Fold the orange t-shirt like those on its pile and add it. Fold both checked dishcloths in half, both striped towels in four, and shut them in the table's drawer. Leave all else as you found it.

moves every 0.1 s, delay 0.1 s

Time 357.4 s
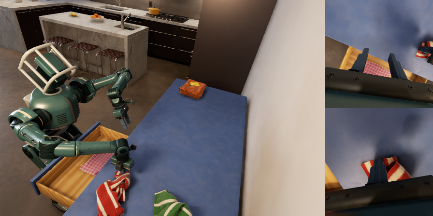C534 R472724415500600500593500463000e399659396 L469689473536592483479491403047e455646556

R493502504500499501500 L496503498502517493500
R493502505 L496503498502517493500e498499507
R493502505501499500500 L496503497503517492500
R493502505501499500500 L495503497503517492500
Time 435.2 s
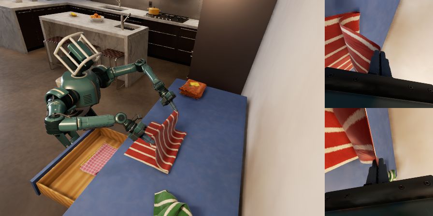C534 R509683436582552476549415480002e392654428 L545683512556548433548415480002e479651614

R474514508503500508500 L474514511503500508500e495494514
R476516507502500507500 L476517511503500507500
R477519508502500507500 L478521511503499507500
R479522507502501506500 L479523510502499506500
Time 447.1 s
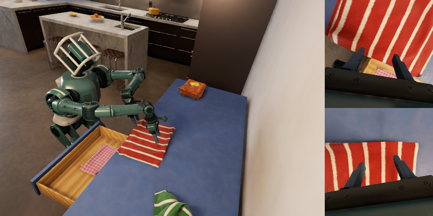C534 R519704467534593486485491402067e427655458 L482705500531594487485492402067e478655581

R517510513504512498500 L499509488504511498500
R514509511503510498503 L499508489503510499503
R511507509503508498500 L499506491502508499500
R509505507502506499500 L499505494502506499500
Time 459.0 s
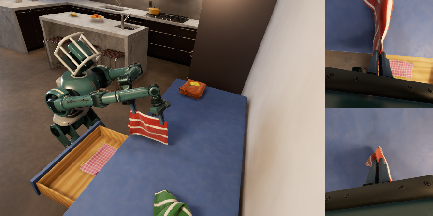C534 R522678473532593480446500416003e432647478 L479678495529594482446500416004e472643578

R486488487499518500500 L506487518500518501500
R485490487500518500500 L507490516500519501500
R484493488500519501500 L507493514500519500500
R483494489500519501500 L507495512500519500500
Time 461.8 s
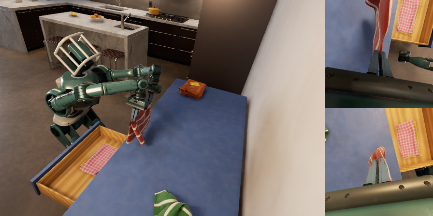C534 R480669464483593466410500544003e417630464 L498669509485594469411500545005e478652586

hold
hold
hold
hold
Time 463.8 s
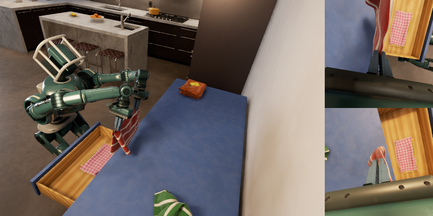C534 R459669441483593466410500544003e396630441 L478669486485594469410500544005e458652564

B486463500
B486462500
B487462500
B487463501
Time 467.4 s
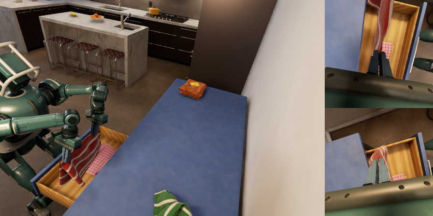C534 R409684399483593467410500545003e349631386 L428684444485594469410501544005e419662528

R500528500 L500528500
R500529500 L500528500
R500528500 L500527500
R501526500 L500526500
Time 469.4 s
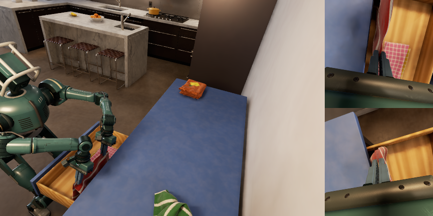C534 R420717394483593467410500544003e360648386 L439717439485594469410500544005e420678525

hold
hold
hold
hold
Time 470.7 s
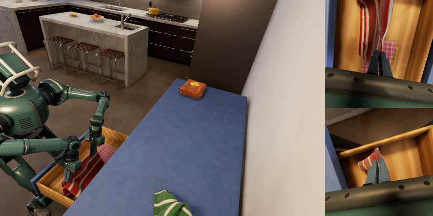C534 R400727403484593467410500544003e354646380 L419727448486594469410501544004e419684538

R475530509 L475530510
R482527507 L482527507
R491517504 L491517503
L497505501
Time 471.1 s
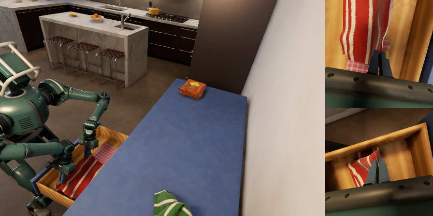C534 R390739407483593467410500544003e354649378 L409739452485594469410500544004e418690544

R500500500 L500500500500501500500
hold
hold
hold
R499502501 L499502501501500501500
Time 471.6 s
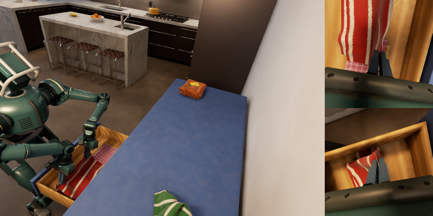C534 R390740407483593467410500544003e354650378 L409740452485594469410500545004e418691544

R497506502500500501500 L497505502
R496509502500500502500 L496509503500500502500
R495510503501500502500 L495511503500500503500
R495512504501500503500 L495512504501500503500
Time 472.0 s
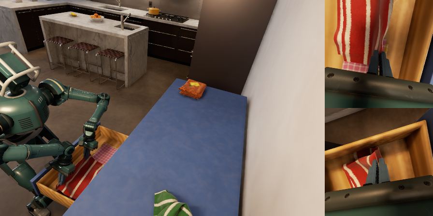C534 R389742408482593467410498544003e355651378 L408742453483594470411498545004e417692544

R495513503501500503500 L495512504501500502500
R496513502501500502500 L496513503501500502500
R496513502501500502500 L496513502501500502500
R496512502 L496512501501500502500
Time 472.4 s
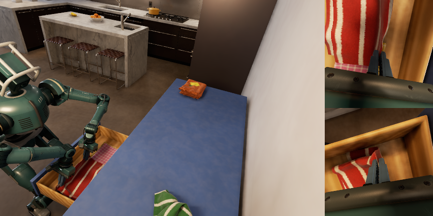C534 R387748409478592469411494544003e357655379 L406748454480594471411494545004e416695545

R496512501500500501500 L496512501
R497510501500500502500 L497510501500500501500
R499507501 L499507501500500501500
R499504500 L500504500
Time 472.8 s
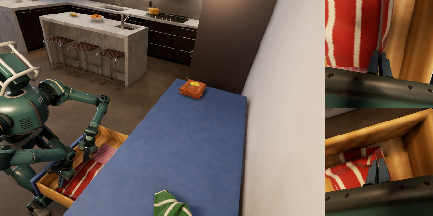C534 R386753410476592469411492544003e359658379 L404753455478593472411492544004e416697545

hold
hold
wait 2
R506488498500500499500 L506489498500500499500
R513476496500500498500 L513476496500500498500
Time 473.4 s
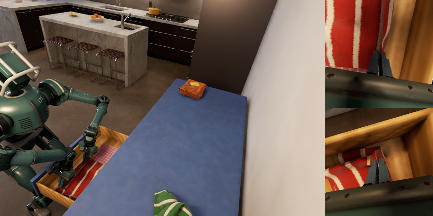C534 R385753410476592469411492544003e359659379 L404753455477593472411492544004e416698545

R521468494499500497500 L520467494499500497500
R528464491499500496500 L527464492498500496500e507478492
R534463490498500496500e497480506 L534464490498500495500
R538467489498500495500 L539467489498500495500
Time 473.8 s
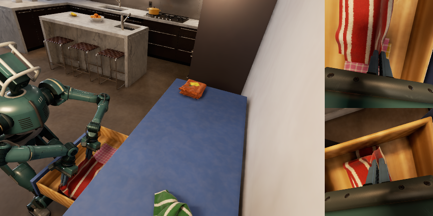C534 R394740407480593468410496544003e356652379 L413740452482594471410496544004e418691543

R542475488497500494500 L543474488498500494500
R543482486497500493500 L543482487498500494500
R537490487498500494500 L537489487498500494500
R529495489498500495500 L529494489498500494500
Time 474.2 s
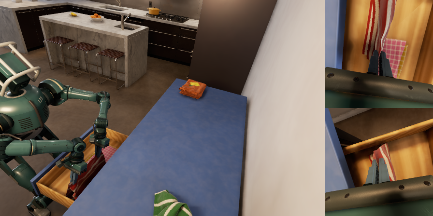C534 R412728401488593464411505544003e359649384 L430729446489594468411505545005e419684537

R516499493 L516499494
L506500499
hold
R500500500
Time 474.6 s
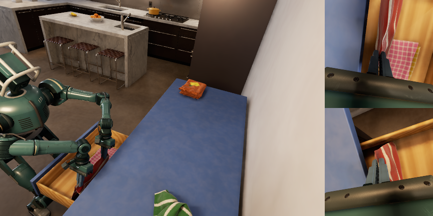C534 R420727397492593463411510544003e361650386 L438727442494594466411510545005e420683533

hold
hold
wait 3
Re500505497
Re499512492
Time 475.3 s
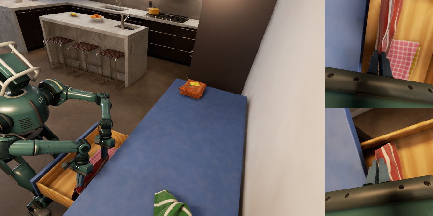C534 R420727397492592463411510544003e361650386 L438727442494594466411510544005e420683533

Re499518489
Re499521489
Re498521490
Re498522491
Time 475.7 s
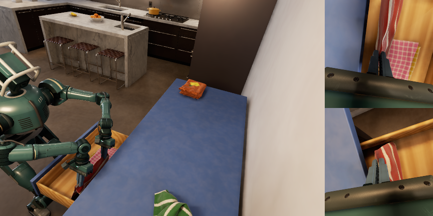C534 R420727398492593463411510544003e360657382 L438727443494594466411510544005e420683533

R494504501499500499500e497517491 L494503502500500499500
R486509504499501498500e494509490 L486509505499500498500
R478515508499500497500 L479516508499500497500
R473522510498500496500 L473522511499500497500
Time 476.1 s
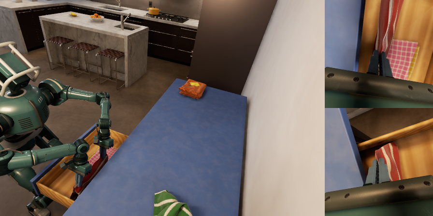C534 R417729399493592462411512544003e358664378 L436729444495594465411512544005e420684535

R473524510498500496500 L472524510498500496500
R477522509499500497500 L476523509498500497500
R479522508499500498500e494523491 L480521508499500497500
R480524508499500498500e489555489 L481523507500500497500e497505506
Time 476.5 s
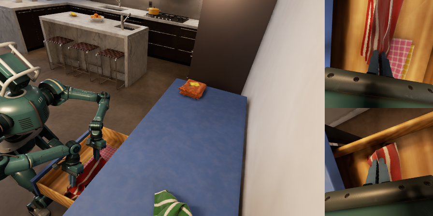C534 R406739403499592460412518544003e355668373 L424739448500593463412518544004e418689544

R480526506499500497500e483574491 L480526507499500497500e495512509
R480526504498501497500e480568497 L480526507
R483523505498501498500e484549502 L483523507499500498500
R487518504499500498500e487531502 L488517505
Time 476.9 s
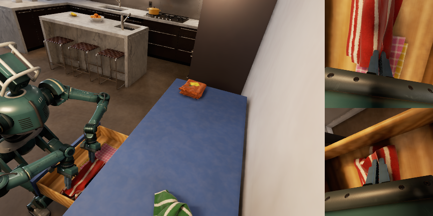C534 R397750407503591459413522543003e348694370 L416750452504592461413522543004e416694548

R494510502e493516501 L493510502
hold
R500501500
hold
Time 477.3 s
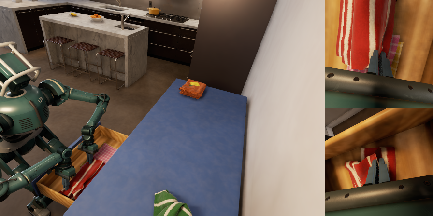C534 R394755408504591458413524543003e345703371 L413755453506592461413524543005e415697549

hold
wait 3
R497498501501500504500 L496498502501500504500
R492496503503500509500 L492496504503500508500
R486494505505500513500 L487494506505500512500
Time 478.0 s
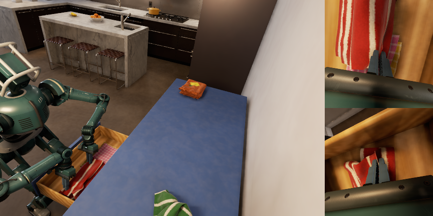C534 R393754408502591459413522543003e345703371 L412754453503592461412521543005e415697549

R481492507506500515500e503493500 L481492507506500515500
R477491509506500516500e504488498 L477491508506500516500
R475491509505501515500e505486498 L474491509506500515500
R475493509504501513500e503489497 L475493509505500513500
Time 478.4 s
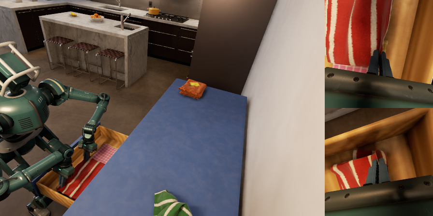C534 R386751412483593467410499544003e346700371 L404751457484594470410499544005e416695548

R479494508504500510500e502489497 L479494508503500510500
R488496505503500506500 L488497505502500506500
R496499501 L496499501
R499500500500500501500
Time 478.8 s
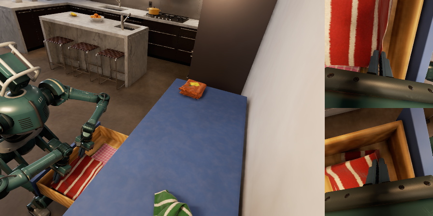C534 R377748415469591473412483544003e347695370 L396749460470592475412483544004e416695549

R500500500
hold
hold
R507497498500500499500e503492500 L507497499500500499500
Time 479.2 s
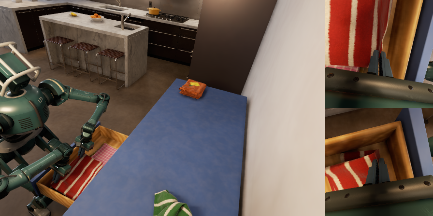C534 R377748415468591473412482544003e347695370 L396749460470592476412483544004e416695549

R514493497499500498500e507482500 L514493497499500498500
R518488496499500497500e509477501 L518488495499500497500
R520484495499500497500e509475502 L520484495499500497500
R518479495499500497500e508470502 L518479495499500497500
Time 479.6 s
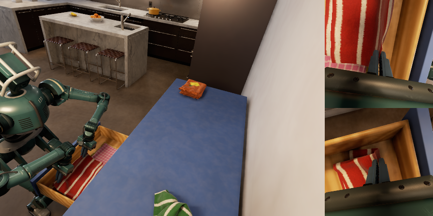C534 R383745413471591471411486544003e350689370 L402745458473593474411486544004e416694548

R514475496499500497500e506466501 L514474496499500497500
R509469497499500497500e503461500 L509468497499500497500e502493499
R506465498e501459501 L506465498e504483497
R504462499500500499500e499458503 L504464499
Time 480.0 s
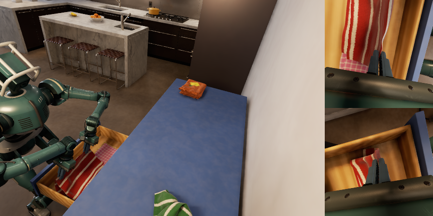C534 R388732411475592470411491544003e353674371 L407732457477593473411491544004e418689547

R503462500e497459504 L503462499500500499500
R502462500e495460505 L502462499
R501463500e493460507 L502464499
R501464500500500499500e491461508 L502464499
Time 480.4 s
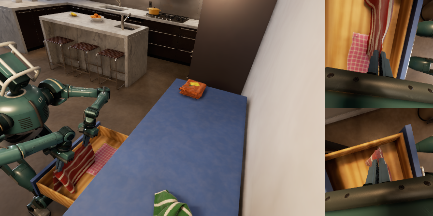C534 R389716411476592470411491544003e352656373 L408716456478594473411492544004e419680545

R502464500e490462510 L501463499
R501464499e489464512 L500464500500500499500
R501465500e488466513 L501466500
R501469500e489471512 L501470500
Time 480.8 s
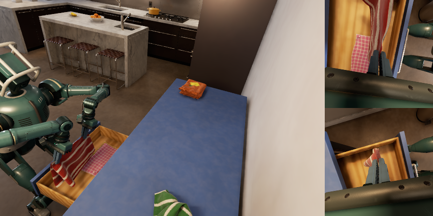C534 R390700411477592469411492545003e347639377 L409700456479594472411492544004e420672543

R500474500e490476511 L501474499499500500500
R500480500499500499500e491480510 L500480499
R500485500e492483509 L500485500
R500492500500500500500e495490506 L500492500
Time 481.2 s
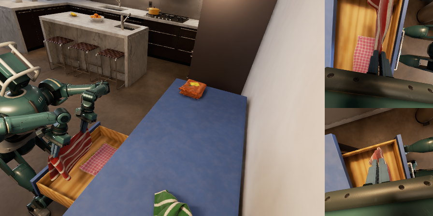C534 R390689411477592469411493545003e343628382 L409689456478593472411493544004e419666541

L500498500
hold
hold
R500500500
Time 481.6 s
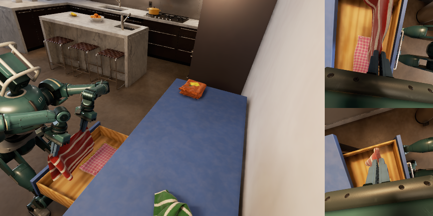C534 R390688411477592469411493545003e342625384 L409688456478593472411493544004e419665541

hold
hold
hold
hold
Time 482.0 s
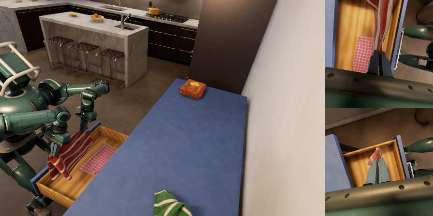C534 R390688411477592469411493545003e342625384 L409688456478593472411493544004e419665541

hold
hold
hold
hold
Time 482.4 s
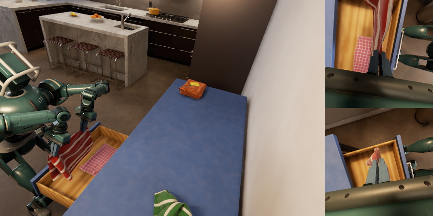C534 R390688411477592469411493545003e342625384 L409688456478593472411493544004e419665541

hold
hold
hold
hold
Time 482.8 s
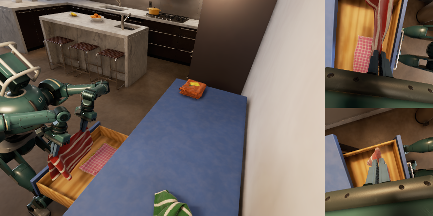C534 R390688411477592469411493545003e342625384 L409688456478593472411493544004e419665541

hold
hold
hold
B499500500
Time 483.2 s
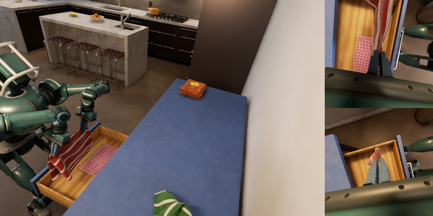C534 R390688411477592469411493545003e342625384 L409688456478593472411493544004e419665541

B491500500
B477500501
L498498501500500499500 B462500501
L498498501 B451500501
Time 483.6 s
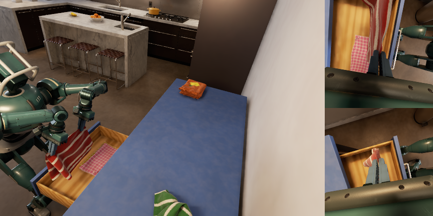C534 R384688413477592469411493544003e338626386 L403688458478593472411492544004e415665543

B446500501
B448500501
B455500501
B468500500
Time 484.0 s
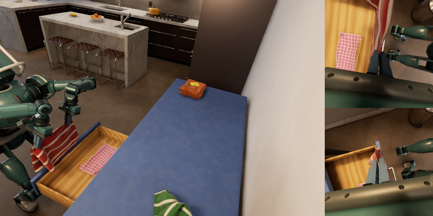C534 R363688422477592469411493544003e317625394 L381688468479594472410493544004e394665552

B484500500
R502501499
hold
hold
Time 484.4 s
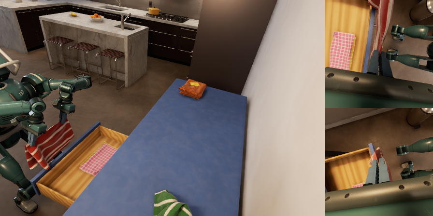C534 R357688425477592469411493544003e309625398 L376688470479594472410493544004e386665555

hold
hold
hold
hold
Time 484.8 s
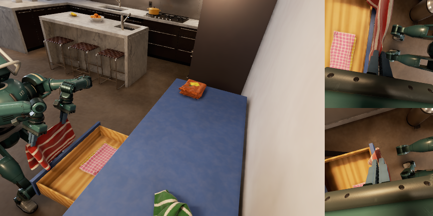C534 R357688424477592469411493544003e309625397 L376688470479594472410493544004e386665555

hold
hold
hold
hold
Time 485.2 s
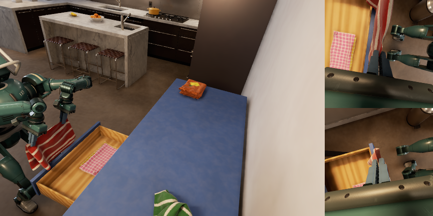C534 R357688425477592469411493544003e309625397 L376688470479594472410493544004e386665555

R498504500 L498504500
R496509501 L497509501
R496513501 L497513501
R497515501 L497515501
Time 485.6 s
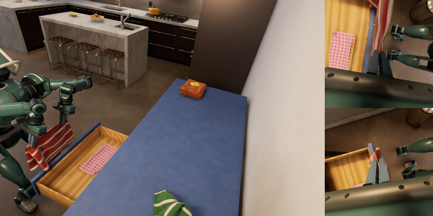C534 R356690425477592469411493544003e309626397 L375690470479594472410493544004e386666555

R498517500 L497517500
R499519500 L499518500
R502519499 L502519499500501500500
R506518498 L507519498
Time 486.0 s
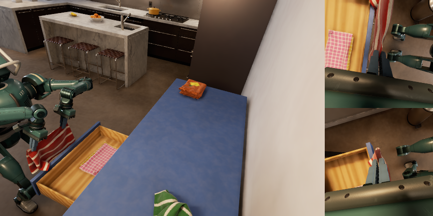C534 R356698425477592469411493544003e311628396 L374698470479594472410493544004e386670557

R513517495 L514518495
R519517493 L519516493
R521517492 L521517492
R520517492 L520518493
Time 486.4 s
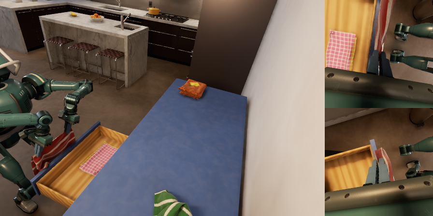C534 R362706422477592469411493544003e315633396 L381706467479594472411493545004e386674556

R517519494500500501500 L517519494501500501500
R514521495 L514519495501500502500
R512522495501500502500 L512521496501500502500
R511522496501500502500 L511522496500500502500
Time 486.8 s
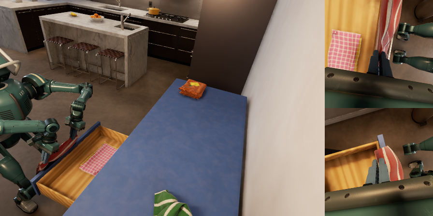C534 R369715419476592469411491544003e321639398 L388715464477593473411491545004e387678552

R511522496501500502500 L511523496500500502500
R511523496501500502500 L511523496501499502500
R511523496 L511523496
R511523495500500501500 L511522496500500501500
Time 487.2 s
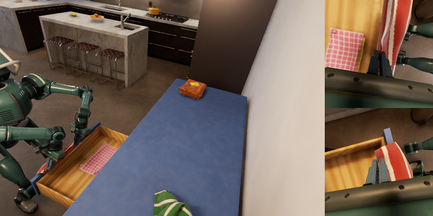C534 R374725417472592471411487544003e326646399 L393725462474593474411487544004e386682549

R511522496 L511522496
R511521496 L511522496
R510520496500500499500 L510520497500500499500
R509518496 L509518497
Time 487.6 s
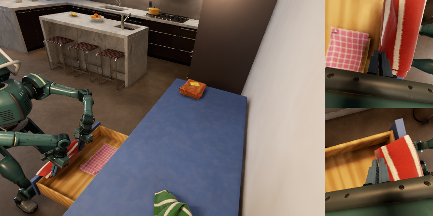C534 R379734415472591471411486544003e331654402 L398735460473593474411486544005e386687545

R508516497500500499500 L508515497500500499500
R507514497 L507513497500500499500
R505511498 L506511498
R504508498499500499500 L504508499
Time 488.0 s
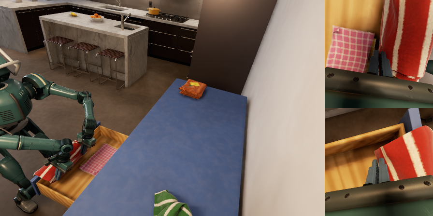C534 R382741414473592471411487544003e333660403 L401741459474593474411487544005e385690543

L502504500
R501501500 L501501500
hold
L500500500
